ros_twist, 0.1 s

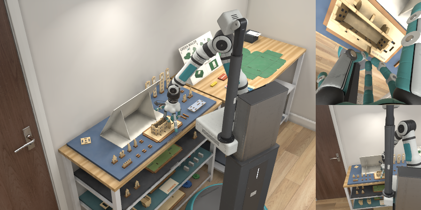R 366 244 108, 9 2 -100, -1 -100 -2, 12, tips 0 -14 146, 111 -36 131, 8 12 146, -8 12 147, -112 -36 130. Base. Camera -1073 1237 1461, 69 -43 -58, -54 -84 -1

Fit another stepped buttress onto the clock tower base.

twist: {linear: {x: -0.005, y: 0.001, z: 0.015}, angular: {x: 0.04, y: -0.04, z: -0.36}}
gripper: {position: 0.012}
thumb: {thumb_x: 0.000, thumb_y: 0.000, thumb_z: 0.000}
index: {index_x: 0.000, index_y: 0.000, index_z: 0.000}
middle: {middle_x: 0.000, middle_y: 0.000, middle_z: 0.000}
ring: {ring_x: 0.000, ring_y: 0.000, ring_z: 0.000}
little: {little_x: 0.000, little_y: 0.000, little_z: 0.000}
cmd_vel: {linear: {x: 0.000, y: 0.000}, angular: {z: 0.00}}
